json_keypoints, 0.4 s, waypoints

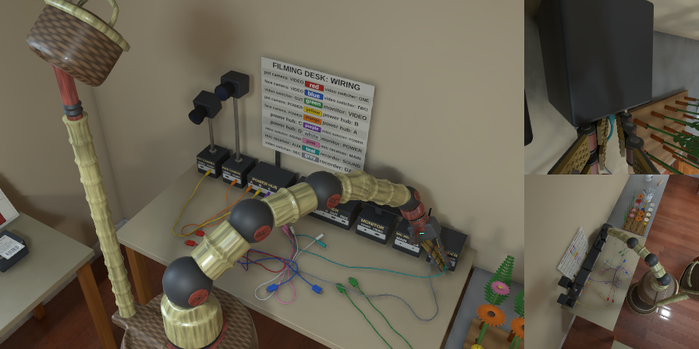R 742 -516 912, 0 -61 -79, 0 -79 61, 11. Base. Camera -595 -626 2271, 66 41 -63, 52 -85 -1
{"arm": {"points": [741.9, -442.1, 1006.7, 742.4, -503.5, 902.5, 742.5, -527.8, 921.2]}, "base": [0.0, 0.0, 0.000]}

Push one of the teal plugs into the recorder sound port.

{"arm": {"points": [746.5, -432.4, 999.1, 747.4, -507.9, 905.3, 747.4, -522.7, 919.4]}, "base": [0.0, -0.1, -0.001]}
